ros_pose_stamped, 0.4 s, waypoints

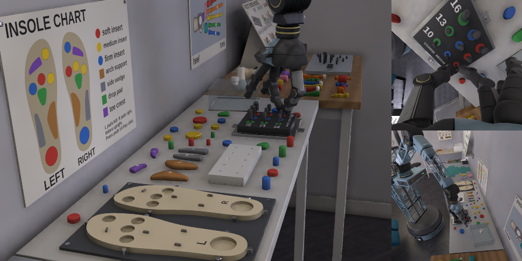R 774 -273 857, 5 -2 -100, 95 -31 5, 4, tips 0 -15 176, 30 112 167, 0 12 179, -30 114 166. Base. Camera 154 814 1210, 61 -72 -32, -77 -64 -3
pose: {position: {x: 0.7739, y: -0.2734, z: 0.8571}, orientation: {x: 0.809, y: 0.587, z: 0.012, w: 0.022}}
gripper: {position: 0.0037}
thumb: {thumb_x: 0.0000, thumb_y: -0.0146, thumb_z: 0.1764}
index: {index_x: 0.0303, index_y: 0.1122, index_z: 0.1666}
middle: {middle_x: 0.0000, middle_y: 0.0124, middle_z: 0.1787}
ring: {ring_x: -0.0303, ring_y: 0.1143, ring_z: 0.1656}
base: {forward: 0.0000, left: 0.0000, turn_left: 0.000}

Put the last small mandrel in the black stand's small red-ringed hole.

pose: {position: {x: 0.7728, y: -0.2743, z: 0.8523}, orientation: {x: 0.809, y: 0.588, z: 0.012, w: 0.022}}
gripper: {position: 0.0063}
thumb: {thumb_x: 0.0000, thumb_y: -0.0156, thumb_z: 0.1763}
index: {index_x: 0.0303, index_y: 0.1128, index_z: 0.1658}
middle: {middle_x: 0.0000, middle_y: 0.0131, middle_z: 0.1785}
ring: {ring_x: -0.0303, ring_y: 0.1142, ring_z: 0.1656}
